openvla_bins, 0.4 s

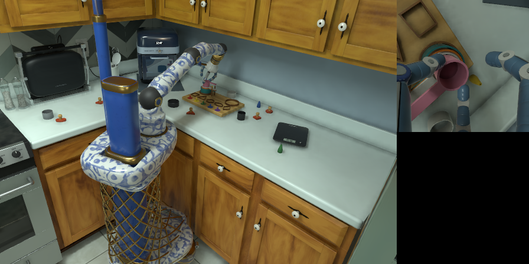R 49 -360 1978, -36 59 72, 33 -64 69, 55, tips 0 -34 147, 35 21 146, -27 17 148. Base. Camera 795, 4 -87 -50

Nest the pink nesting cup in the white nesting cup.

128 142 135 128 129 129 73 128 128 128 128 128 128 128 128 128 128 128 128
